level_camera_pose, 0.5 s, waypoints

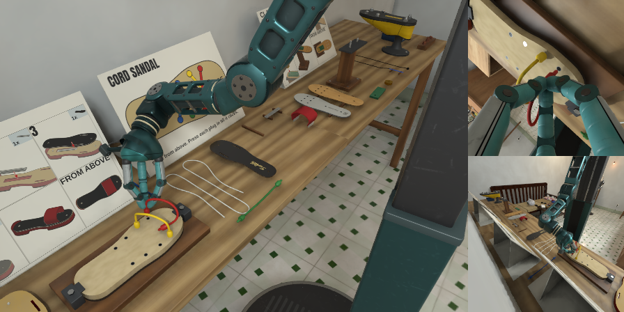R -208 581 577, 5 82 -57, 66 40 63, 0, tips 0 -6 154, 6 4 154, -8 5 153. Base. Camera 669, -1 62 79, 100 1 0
R448645394505582443566540563000t500500500i500500500m500500500 B500500500

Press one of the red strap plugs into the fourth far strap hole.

R448646394507583445568537563000t500511495i491495495m508495495
